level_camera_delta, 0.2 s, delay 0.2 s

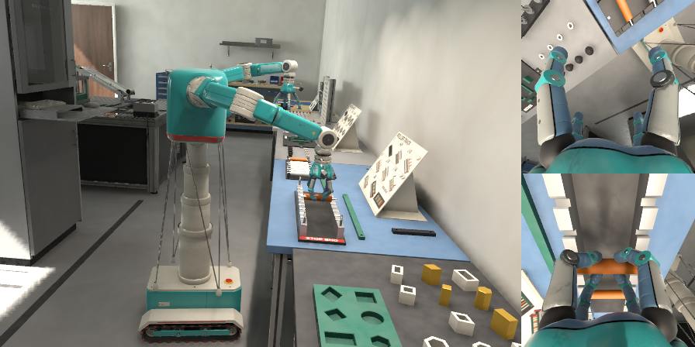R 234 470 1396, -1 100 0, -67 -1 75, 28, tips 0 -21 121, 20 0 122, 0 21 122, -21 0 122. L 159 264 2311, 0 100 0, 11 0 -99, 126, tips 0 73 123, 73 0 123, 0 -73 123, -73 0 123. Base. Camera 559, 2 27 96, 100 -6 0

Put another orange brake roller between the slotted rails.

R500515500499500499485t500512495i481499491m500481490r519499491 L500499500 B500500500
